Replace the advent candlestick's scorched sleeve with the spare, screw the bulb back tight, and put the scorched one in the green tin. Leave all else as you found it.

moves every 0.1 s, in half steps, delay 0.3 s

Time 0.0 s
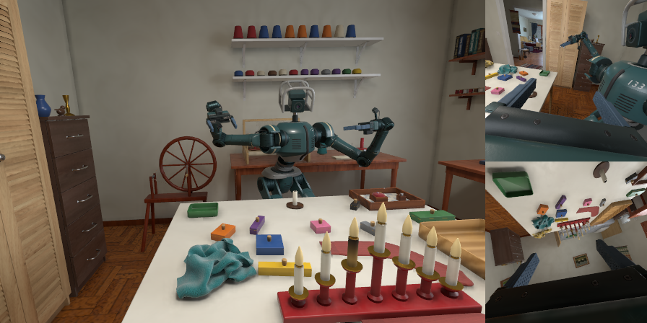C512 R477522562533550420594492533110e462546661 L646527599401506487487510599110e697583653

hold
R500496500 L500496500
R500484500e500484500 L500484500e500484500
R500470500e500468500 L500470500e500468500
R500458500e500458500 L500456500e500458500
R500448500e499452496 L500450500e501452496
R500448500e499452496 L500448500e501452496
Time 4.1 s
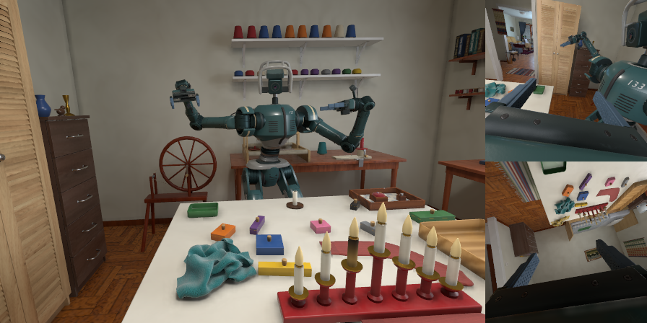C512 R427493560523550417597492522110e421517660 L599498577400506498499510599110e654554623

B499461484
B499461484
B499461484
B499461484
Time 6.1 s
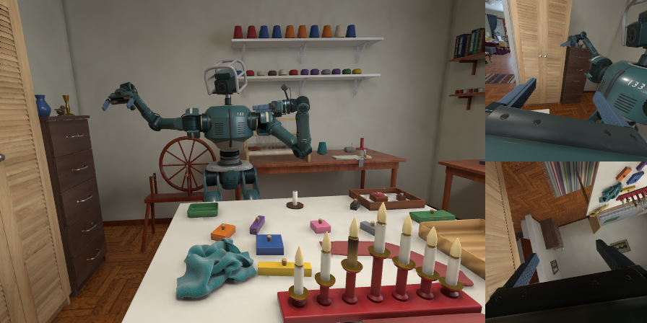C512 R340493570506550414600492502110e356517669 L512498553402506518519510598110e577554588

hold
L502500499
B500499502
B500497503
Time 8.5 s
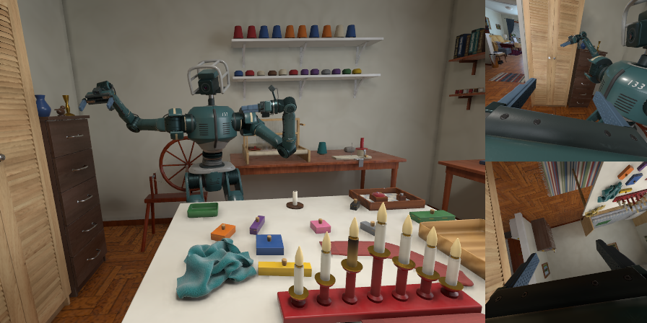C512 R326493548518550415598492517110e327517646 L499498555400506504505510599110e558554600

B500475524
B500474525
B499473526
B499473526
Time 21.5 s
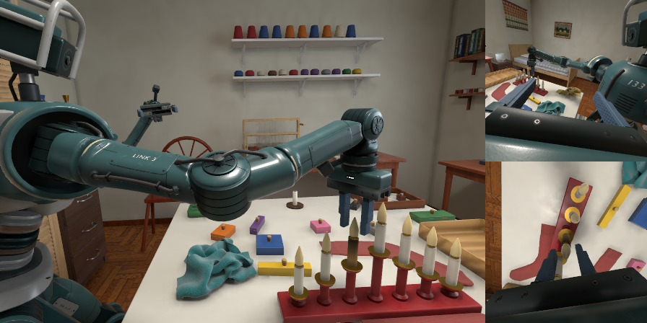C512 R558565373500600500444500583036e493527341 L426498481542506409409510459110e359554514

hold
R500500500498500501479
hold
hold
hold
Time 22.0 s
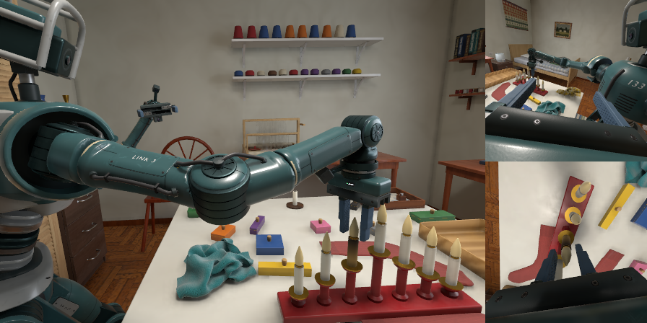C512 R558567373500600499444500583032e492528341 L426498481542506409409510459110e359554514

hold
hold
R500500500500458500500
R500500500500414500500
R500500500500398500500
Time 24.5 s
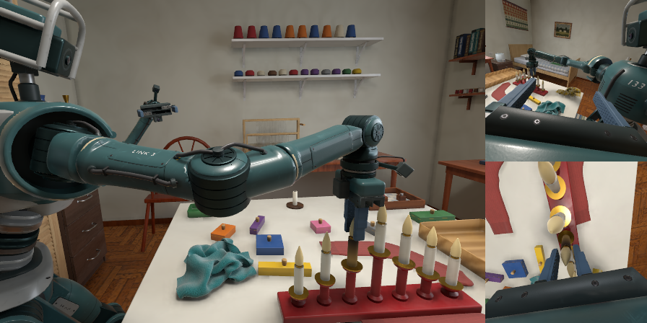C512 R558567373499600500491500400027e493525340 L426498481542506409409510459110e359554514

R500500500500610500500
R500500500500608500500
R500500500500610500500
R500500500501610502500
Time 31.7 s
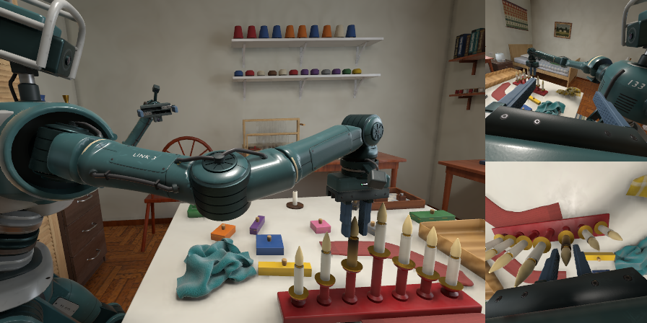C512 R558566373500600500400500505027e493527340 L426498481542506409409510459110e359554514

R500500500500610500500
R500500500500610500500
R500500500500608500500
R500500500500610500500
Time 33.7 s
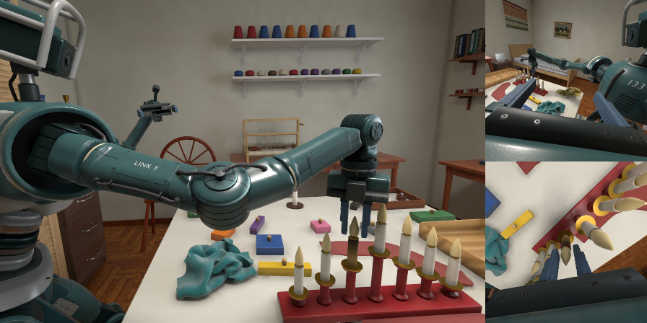C512 R558566373500600500589500454027e493531343 L426498481542506409409510459110e359554514

hold
R500500500500492500500
R500500500500454500497
R500500500500414500500
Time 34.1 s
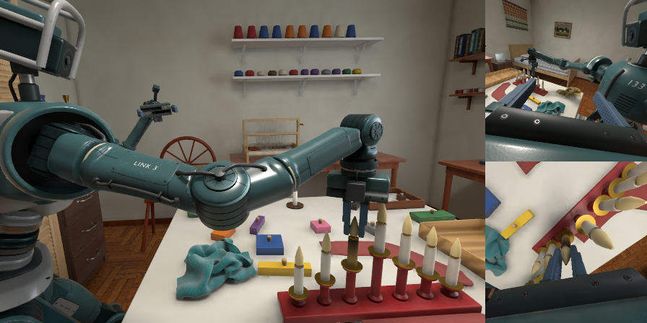C512 R558566373500600500589500454017e493531343 L426498481542506409409510459110e359554514

R500500500500394500500
R500500500500390500500e500500500
R500500500500390500500
R500500500500390500500
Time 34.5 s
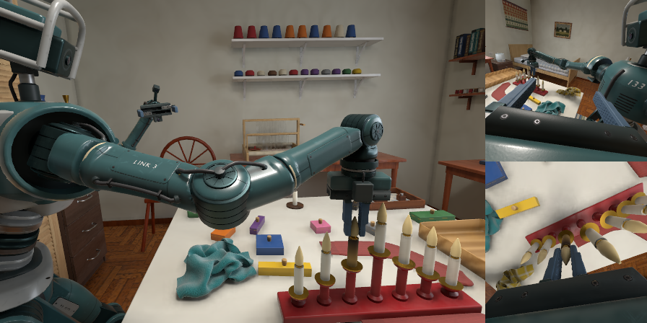C512 R558566373500600500600500505017e493530342 L426498481542506409409510459110e359554514

R500500500500390500500
R498500501500390500500
R498500501499390498500
R498500501500390500500
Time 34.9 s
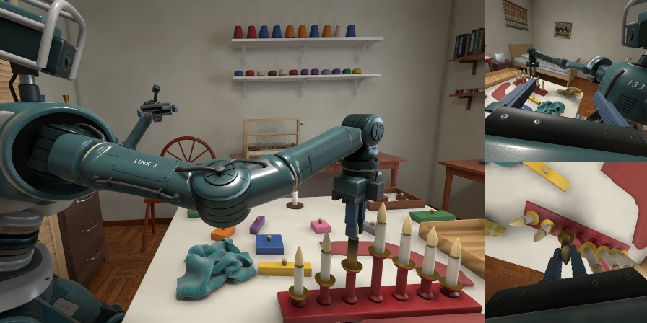C512 R558566373499600500564501577017e493529342 L426498481542506409409510459110e359554514

R498500501500390500500
R498500501500390500500
R498500499500390500500
R498500499500390500500
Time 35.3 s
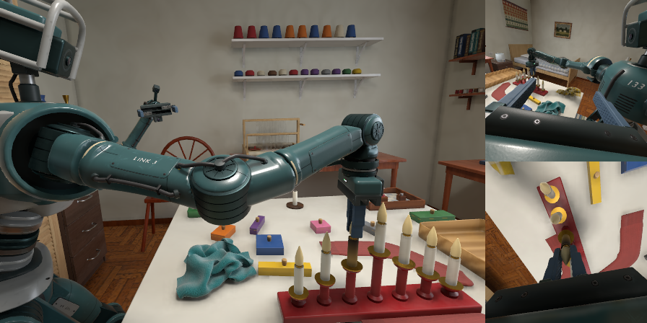C512 R558566373500600500487500599017e493528341 L426498481542506409409510459110e359554514

R499500498500392500500
R499500498500390500500
R499500498500390500500
R499502498500390500500
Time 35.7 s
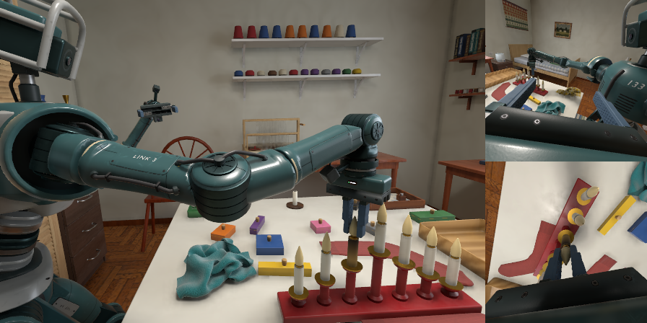C512 R558566373499600500419500558017e493527341 L426498481542506409409510459110e359554514

R499502498500390500500
R499502498500392500500
R499502498500390500500
R499502498500390500500
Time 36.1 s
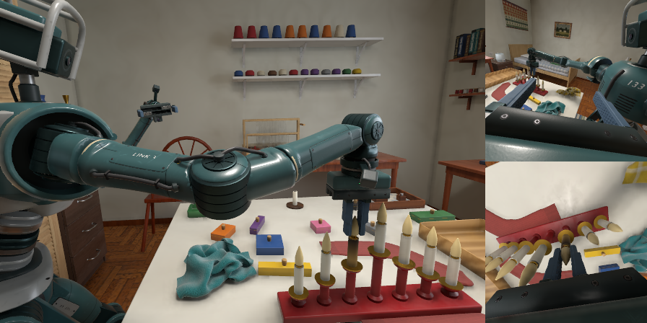C512 R558566373499600499402499480017e493526340 L426498481542506409409510459110e359554514

R499502498500390500500
R500502500500390500500
R502502499500390500500
R502500499500398500500
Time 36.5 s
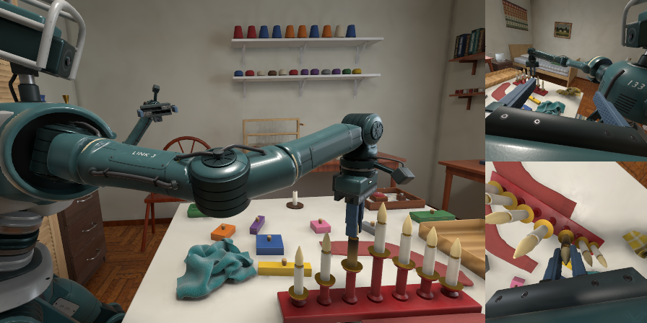C512 R558566373500600499447499415017e493525340 L426498481542506409409510459110e359554514

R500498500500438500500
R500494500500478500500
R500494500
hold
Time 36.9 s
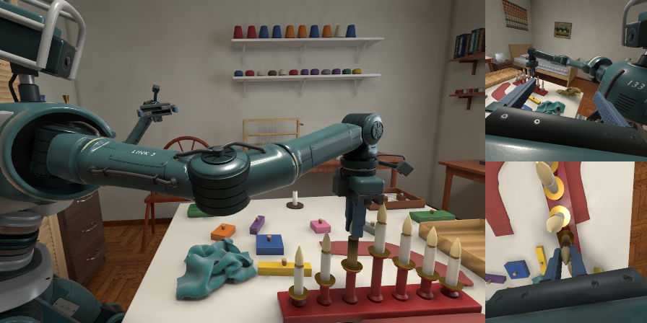C512 R558566373500600499513499401017e493524340 L426498481542506409409510459110e359554514

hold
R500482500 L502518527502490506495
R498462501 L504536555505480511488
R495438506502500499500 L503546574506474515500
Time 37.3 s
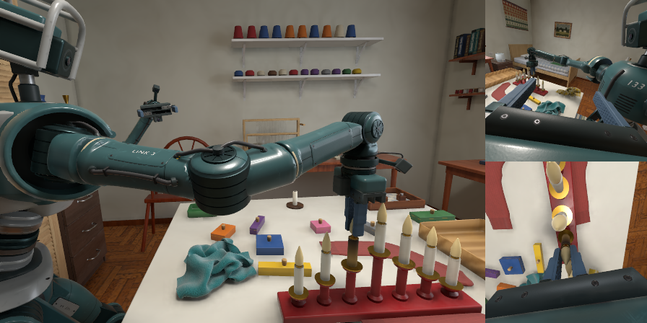C512 R558565373499600499514499401017e493524340 L426498481542507410410510458110e359554514

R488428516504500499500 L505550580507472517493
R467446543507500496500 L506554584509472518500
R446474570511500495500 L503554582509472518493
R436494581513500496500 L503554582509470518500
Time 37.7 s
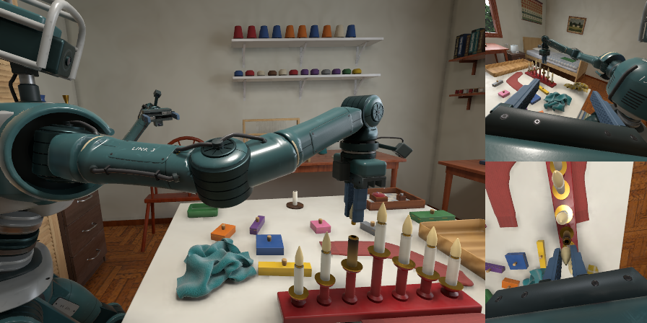C512 R557553374500600501514501401018e493520341 L427507495556515419417504444091e350554516

R434500586515500495500 L503554582509470518493
R432502587515500495500 L504554584508470519500
R432502587516500497500 L502554585507470517494
R432502589516500497500 L502554585509470516500
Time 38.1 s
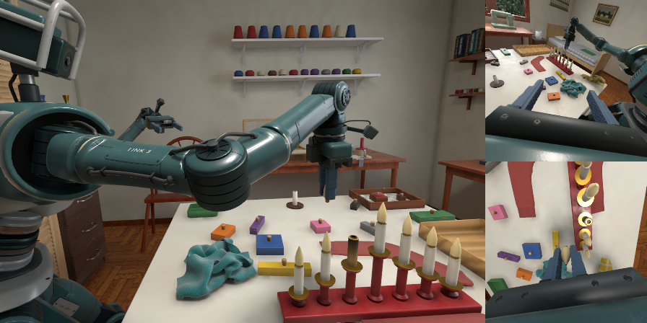C512 R543550394506599511514510402017e492522337 L428520515571530436434497425077e342552518

R432502589515500495500 L502554585509470518493
R432500589517500495500 L500552585509470518500
R436500586515500495500 L500552584509470518493
R434500586515498495500 L500554585509470518500
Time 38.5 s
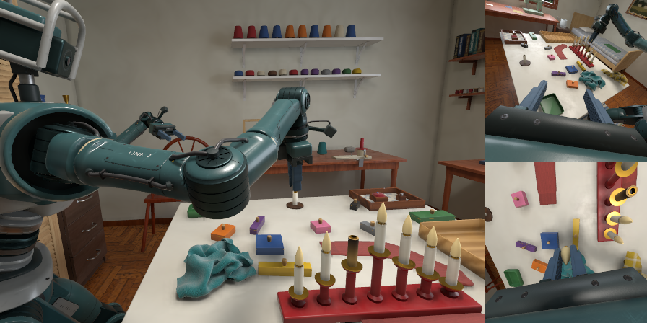C512 R530550410509597520515519403017e492525338 L429531532578541452450495414064e337549519

R434500586515498495500 L500552585509470516493
R434500586515500495500 L500552585509470516500
R434500586515500495500 L498552586508470519495
R435500584515500494500 L498548578507472517500
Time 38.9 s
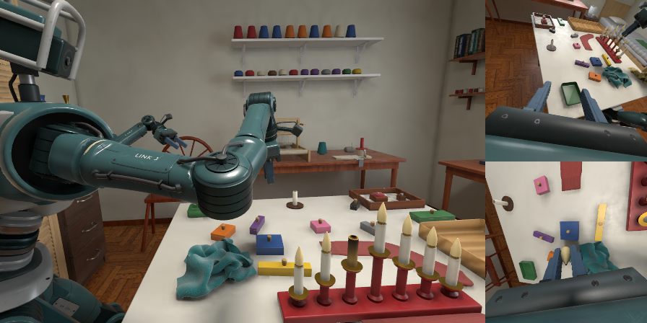C512 R516550429513594531516529406017e494528344 L429542550580554473471495405050e336547520

R434500586515500494500 L499542569508476514497
R432498587515500495500 L499532554507480510500
R434498586517500495500 L499524538504486507500
R435498584517500493500 L499512519
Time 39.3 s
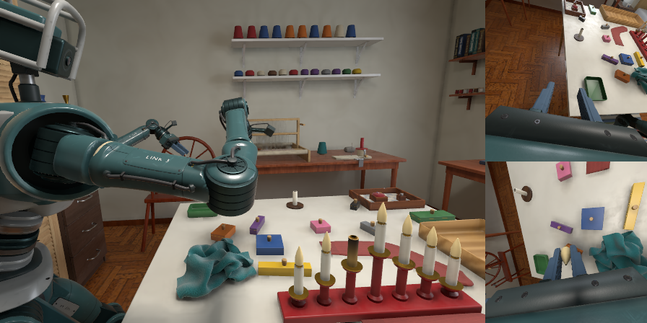C512 R500550450518589542518540410017e495531357 L428553569576565494493499400042e338544521

R435498584515500494500e491520576 L500504506501498502500
R434496586515498495500 L500500500
R435498584515498495500
R440498578515500494500
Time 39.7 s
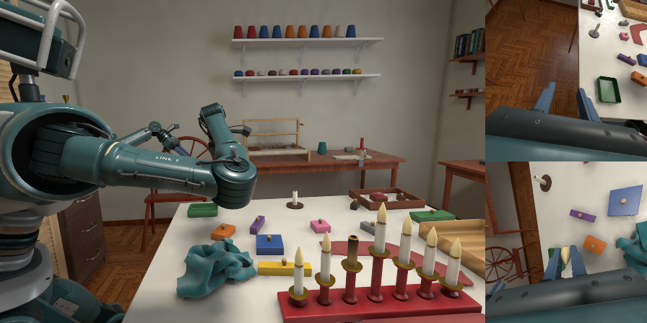C512 R487550467521583551519548414017e495535373 L428555573575567498497500400042e340544521

R446498570513500494500
R456498557510500497500
R468500539508500498500
R483500520
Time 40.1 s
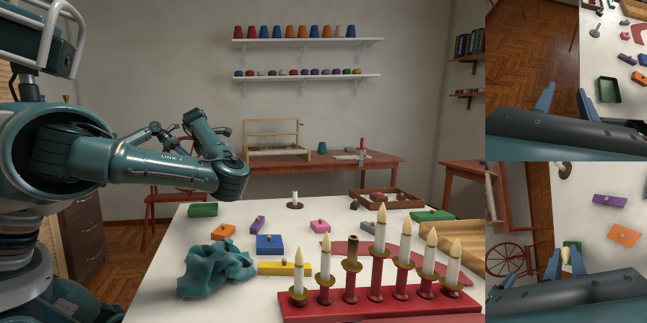C512 R474549484524577560522555420017e490536389 L428555573574567498497500400042e340543521

hold
hold
hold
B500500498
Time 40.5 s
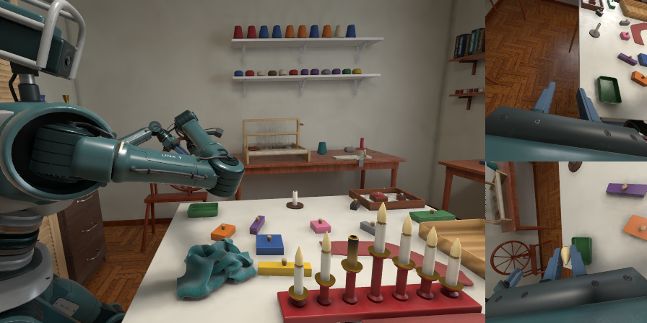C512 R470549489525574562523558422017e488537394 L428555573574567498497500400042e340543521

B500500493
B500500485
B500500477
B500500469
B499500462
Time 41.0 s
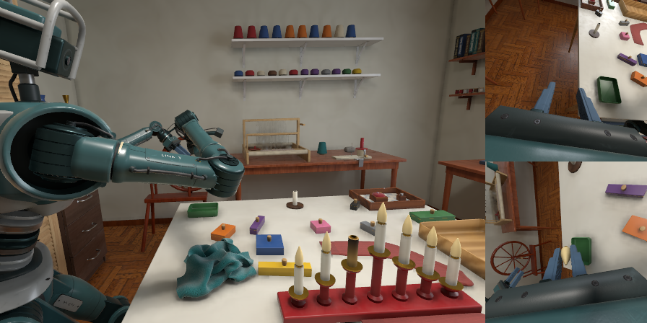C512 R471549488526574562521558421017e488537391 L431555572574567497496500400042e342543522

B499500454
B499500448
B500500441
B500500437
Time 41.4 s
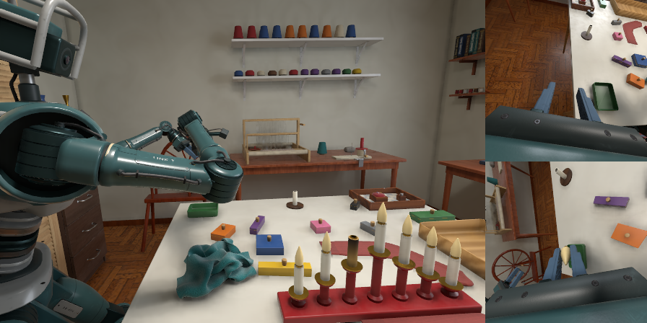C512 R479549477532574559513558420017e487537378 L448556565574567489486500401042e356543524

B499500432
B499500428
B499500423
B499500421
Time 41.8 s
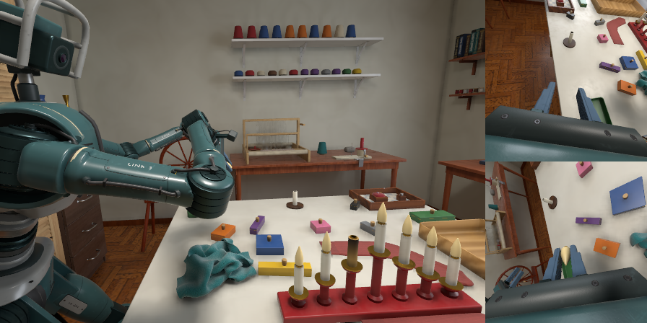C512 R492549456542574552499558418017e481537356 L477555548570567476468500405042e380543524

B499500419
R500500500 B499500417
B499500416
B499500417
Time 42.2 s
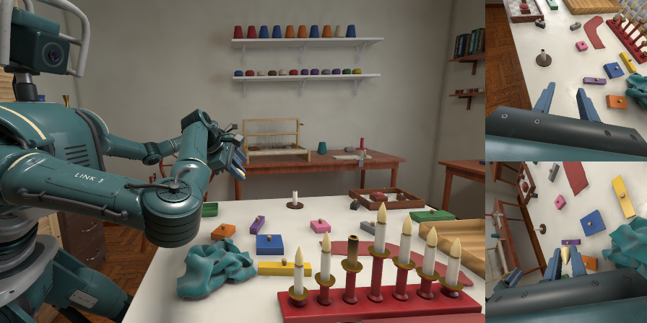C512 R502549426553574541480558421017e468537331 L509555519563567460447500415042e410543518

B499500418
B499500419
B499500423
B499500426
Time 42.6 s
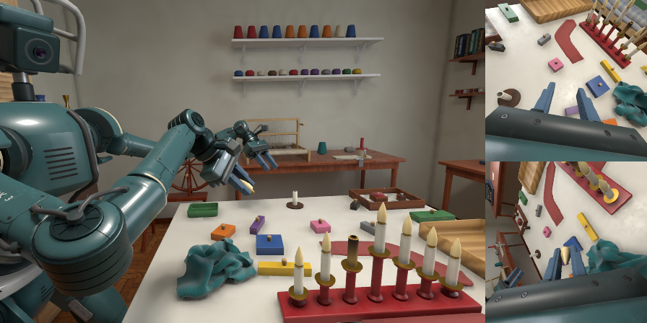C512 R504549393561574526461558429017e448537309 L534555481551567446428500431042e438543505

B499500430
B500500435
B500500440
B500500446
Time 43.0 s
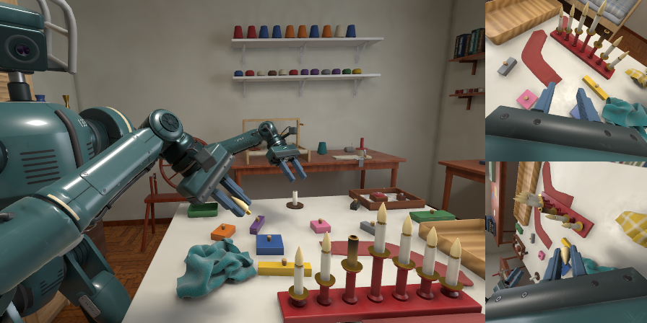C512 R499549362566574512445558440017e425537294 L549555441537567436414500450042e460543487

B499500453
B499500460
B499500467
B500500475
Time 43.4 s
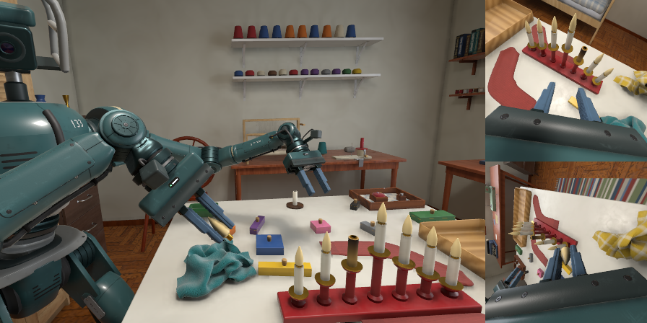C512 R491549339567574500436558450017e407537286 L553555409525567430406500466042e474543470

B500500482
B500500490
hold
hold
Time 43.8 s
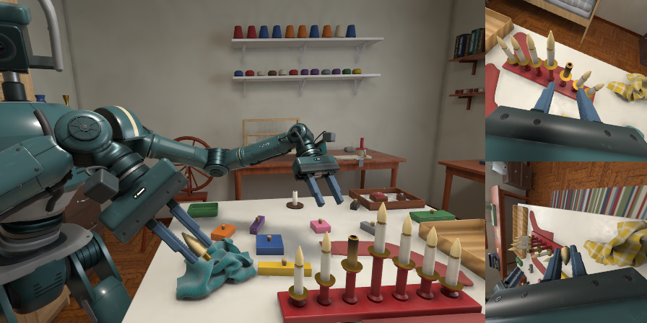C512 R484549328567574493431558457017e398537284 L553555391519567428403500475042e479543462

hold
hold
L504520484500500500496
L508538471500500500494
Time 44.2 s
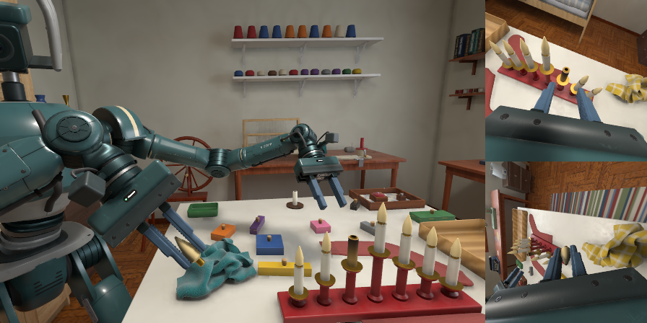C512 R484549327566574493431558457017e397537283 L553555390518567428403500475042e479543461

L510540470
L506528479
L503514489
L501506496
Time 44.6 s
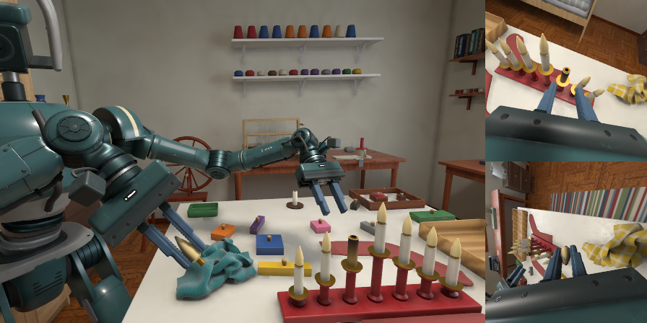C512 R484549327566574493431558457017e397537283 L554561386518567428403500476036e480545457

hold
hold
hold
hold
